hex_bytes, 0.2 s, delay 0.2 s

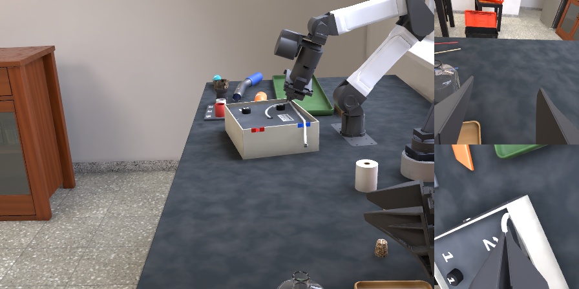R 187 390 1442, -33 90 29, 93 37 -9, 1. L 212 351 673, -93 24 28, 31 6 95, 75. Camera 478, -2 34 94, 100 5 0

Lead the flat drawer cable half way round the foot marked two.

7F87D980D7868AD9D6FFF800800800800800800000
